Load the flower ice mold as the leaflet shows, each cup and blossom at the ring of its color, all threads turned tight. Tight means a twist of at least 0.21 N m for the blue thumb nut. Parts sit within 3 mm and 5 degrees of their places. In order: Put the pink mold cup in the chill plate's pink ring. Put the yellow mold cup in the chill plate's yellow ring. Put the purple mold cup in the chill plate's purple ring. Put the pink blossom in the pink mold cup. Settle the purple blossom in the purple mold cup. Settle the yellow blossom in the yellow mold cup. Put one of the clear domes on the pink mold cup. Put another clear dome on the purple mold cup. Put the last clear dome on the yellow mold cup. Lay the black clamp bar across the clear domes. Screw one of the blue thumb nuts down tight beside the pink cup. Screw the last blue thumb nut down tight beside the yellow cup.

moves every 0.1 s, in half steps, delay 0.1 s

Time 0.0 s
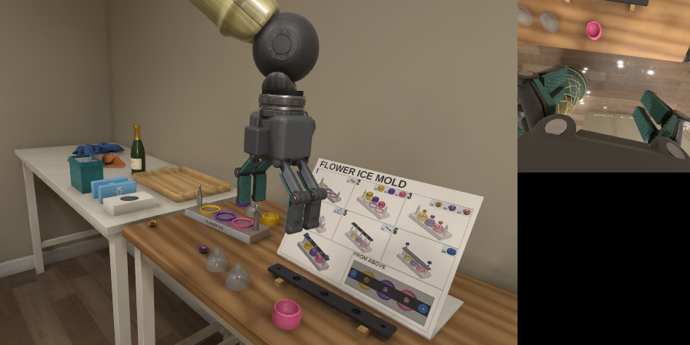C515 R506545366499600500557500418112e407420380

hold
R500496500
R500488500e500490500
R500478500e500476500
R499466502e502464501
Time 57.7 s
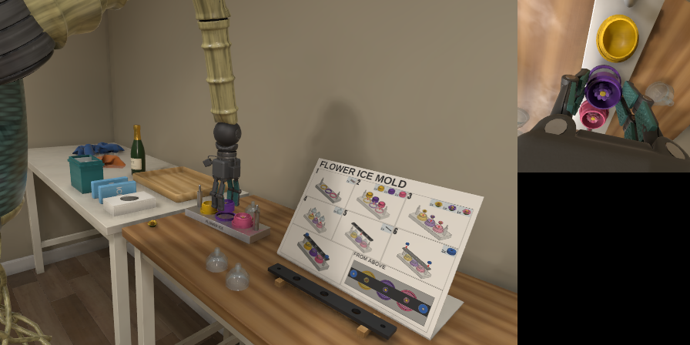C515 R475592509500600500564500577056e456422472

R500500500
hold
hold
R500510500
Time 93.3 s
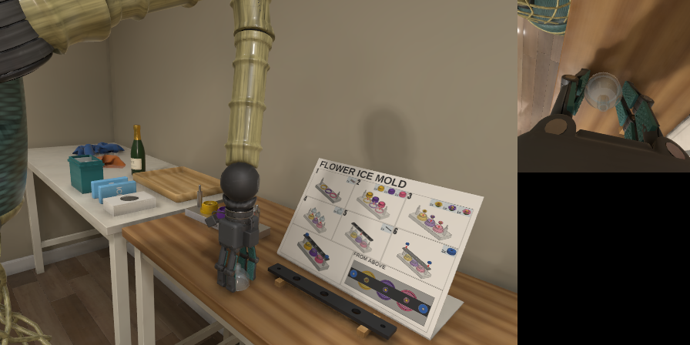C515 R490607425500600500564500577056e488433457

R500478500500500500504
R497462505
R494454517
R491450537
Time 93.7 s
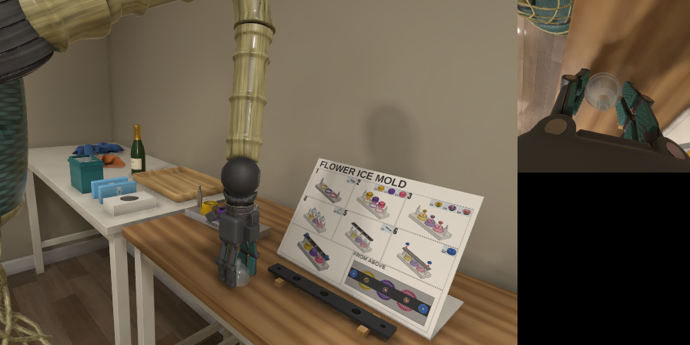C515 R490603425500600500564500577056e487428455

R485450562
R481454580
R478458592
R475462597
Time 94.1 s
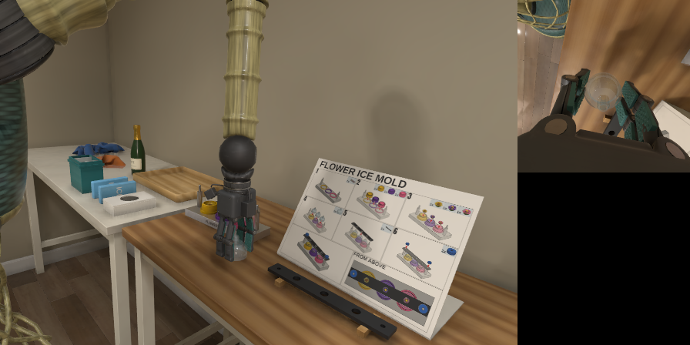C515 R487591439500600499564500577056e480413450

R474464602
R474468602
R473472601
R473474604502502501500
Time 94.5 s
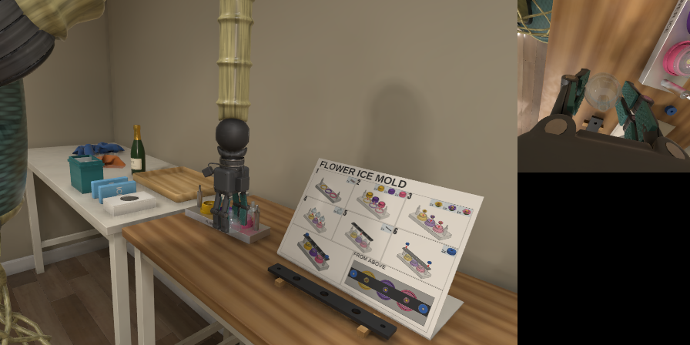C515 R482585458500600499564500577056e476408448

R475476605
R479478602
R482482604
R486490602
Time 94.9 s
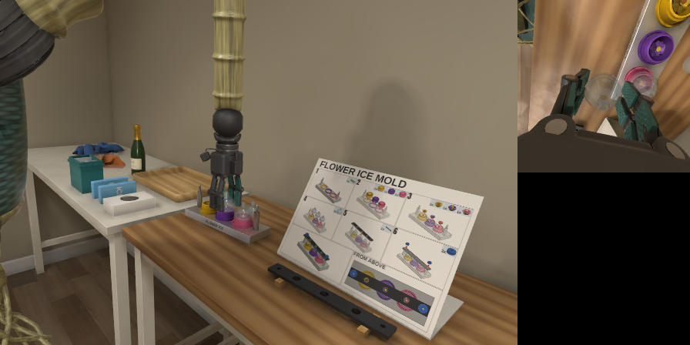C515 R477579483500600499564500577056e472407450

R490502592
R493512580
R494520567
R496522552
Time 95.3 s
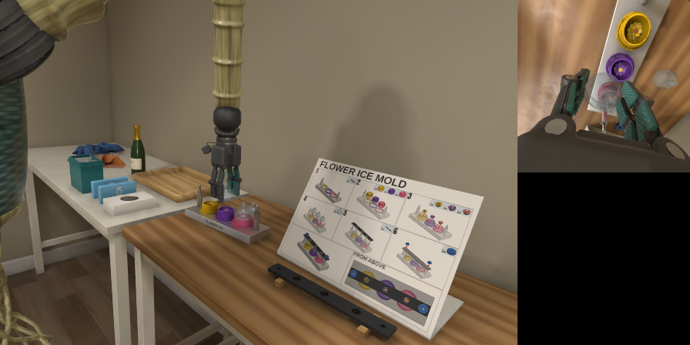C515 R475580502500600499564501577056e472413456

R496524537
R498520522
R499516509
R500508500
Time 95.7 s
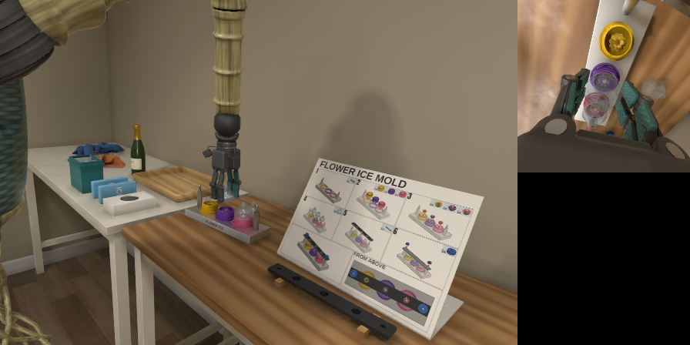C515 R474585510500600500564500577056e472418460

hold
hold
hold
R502512501
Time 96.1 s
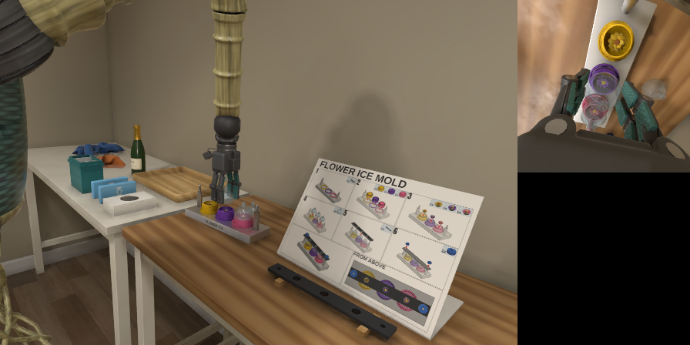C515 R474586509500600500564500577056e472419460

R504526500
R503532499
R502528501
R500522500
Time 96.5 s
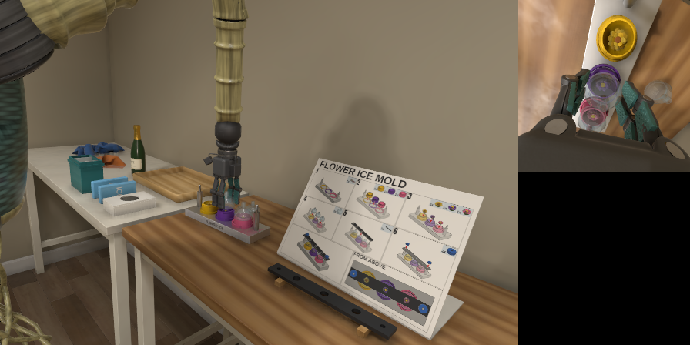C515 R475592510500600500564500577056e473423463

R498516499
R497510501
R497506501
hold
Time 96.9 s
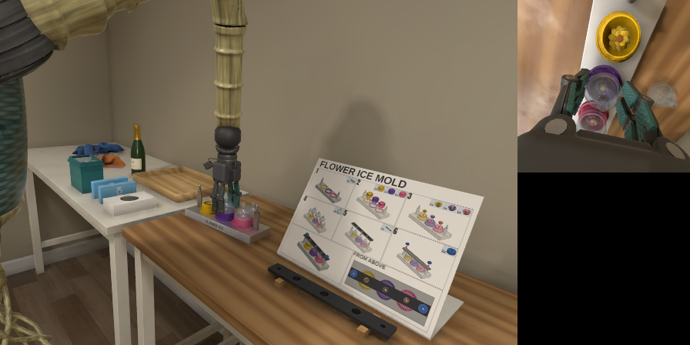C515 R475594509500600500564500577056e473425464

R500504500
hold
hold
R500500500
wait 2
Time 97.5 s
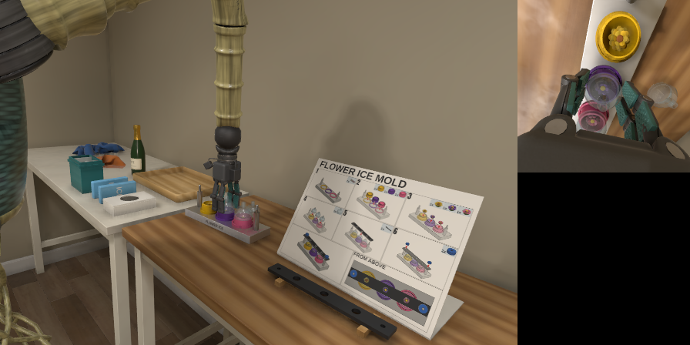C515 R475594509500600500564500577056e473425464

hold
R500500500500500500520
hold
hold
hold
